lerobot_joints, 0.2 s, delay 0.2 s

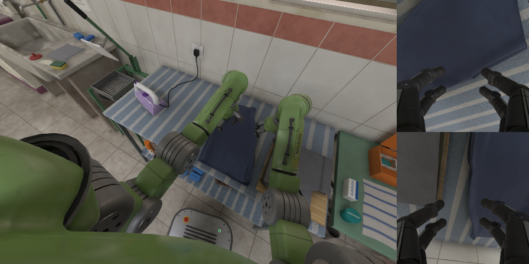R joints -2 -11 73 56 47 -131 -42, 561 -189 950, 24 -1 -97, -2 100 -2, 59, tips 18 -38 147, 18 38 147, -18 37 147, -18 -38 146. L joints -21 9 78 20 47 -131 28, 561 16 958, 5 -1 -100, -76 65 -4, 58, tips 18 37 147, 18 -37 146, -18 -37 146, -18 38 146. Torso joints 710. Base. Camera 102 19 1544, 53 15 -83, 27 -96 0
{"right_j1.pos": -1.8, "right_j2.pos": -11.3, "right_j3.pos": 73.2, "right_j4.pos": 56.3, "right_j5.pos": 46.5, "right_j6.pos": -131.2, "right_j7.pos": -42.3, "right_grip.pos": 47, "right_thumb_x.pos": 18.2, "right_thumb_y.pos": -37.6, "right_thumb_z.pos": 147.0, "right_index_x.pos": 18.4, "right_index_y.pos": 37.7, "right_index_z.pos": 146.9, "right_middle_x.pos": -18.4, "right_middle_y.pos": 37.3, "right_middle_z.pos": 146.8, "right_ring_x.pos": -18.4, "right_ring_y.pos": -37.6, "right_ring_z.pos": 146.4, "left_j1.pos": -21.1, "left_j2.pos": 9.3, "left_j3.pos": 77.7, "left_j4.pos": 19.6, "left_j5.pos": 46.6, "left_j6.pos": -130.6, "left_j7.pos": 27.5, "left_grip.pos": 46, "left_thumb_x.pos": 18.2, "left_thumb_y.pos": 37.3, "left_thumb_z.pos": 146.6, "left_index_x.pos": 18.4, "left_index_y.pos": -37.1, "left_index_z.pos": 146.3, "left_middle_x.pos": -18.4, "left_middle_y.pos": -37.5, "left_middle_z.pos": 146.3, "left_ring_x.pos": -18.4, "left_ring_y.pos": 37.8, "left_ring_z.pos": 146.5, "t1.pos": 709.7, "forward.pos": 0.0, "left.pos": 0.0, "turn_left.pos": 0.0}

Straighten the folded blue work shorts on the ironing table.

{"right_j1.pos": -4.3, "right_j2.pos": -10.1, "right_j3.pos": 69.9, "right_j4.pos": 57.8, "right_j5.pos": 49.7, "right_j6.pos": -135.4, "right_j7.pos": -66.5, "right_grip.pos": 47, "right_thumb_x.pos": 18.1, "right_thumb_y.pos": -37.1, "right_thumb_z.pos": 147.0, "right_index_x.pos": 18.4, "right_index_y.pos": 37.4, "right_index_z.pos": 146.9, "right_middle_x.pos": -18.4, "right_middle_y.pos": 37.5, "right_middle_z.pos": 146.7, "right_ring_x.pos": -18.4, "right_ring_y.pos": -37.4, "right_ring_z.pos": 146.4, "left_j1.pos": -19.4, "left_j2.pos": 11.9, "left_j3.pos": 74.9, "left_j4.pos": 17.1, "left_j5.pos": 45.0, "left_j6.pos": -127.6, "left_j7.pos": 34.3, "left_grip.pos": 47, "left_thumb_x.pos": 18.2, "left_thumb_y.pos": 37.5, "left_thumb_z.pos": 146.6, "left_index_x.pos": 18.4, "left_index_y.pos": -37.4, "left_index_z.pos": 146.4, "left_middle_x.pos": -18.4, "left_middle_y.pos": -37.2, "left_middle_z.pos": 146.3, "left_ring_x.pos": -18.4, "left_ring_y.pos": 37.4, "left_ring_z.pos": 146.7, "t1.pos": 709.7, "forward.pos": 0.0, "left.pos": -0.2, "turn_left.pos": 0.0}
